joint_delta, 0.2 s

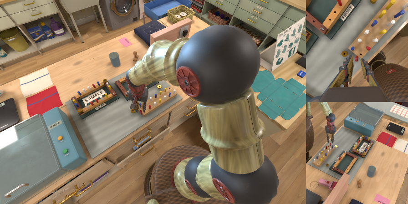R joints -21 -3 35 110 -1 37 45, 437 159 104, 1 0 -100, -39 -92 0, 26. Torso joints 243. Camera 39 178 839, 50 -12 -86, -22 -97 0

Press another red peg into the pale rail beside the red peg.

R501504502498503498497500
